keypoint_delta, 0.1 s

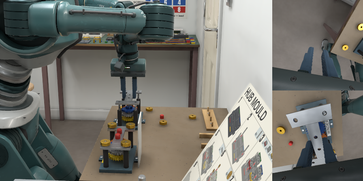R -25 386 1263, 1 99 16, -100 0 8, 23. L -42 335 1520, 1 100 0, 9 0 -100, 20. Base. Camera 485, 0 28 96, 100 1 0

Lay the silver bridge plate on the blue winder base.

R500504501477500502523500498 B500500500
